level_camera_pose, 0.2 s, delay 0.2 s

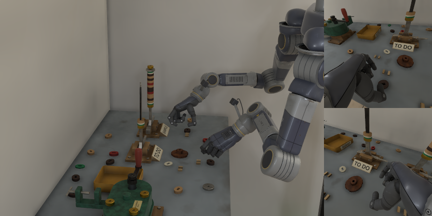R 91 703 1697, -1 87 -50, -100 1 4, 25, tips 16 19 107, 16 74 107, 6 44 74, -10 41 66, -21 39 59. L 193 728 1518, -26 86 43, 85 0 52, 25, tips 16 -19 106, 16 -75 107, 6 -43 74, -10 -40 66, -21 -39 60. Base. Camera 782, 0 34 94, 100 -1 0
R523676674499587450400501504025t500500500i500500500m500500500r500500500l500500500 L548682629474586543585500552025t500500500i500500500m500500500r500500500l500500500 B500500500

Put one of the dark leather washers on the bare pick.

R523676674499587450400501504024t500499500r500500499 L550688629474587543585500553025
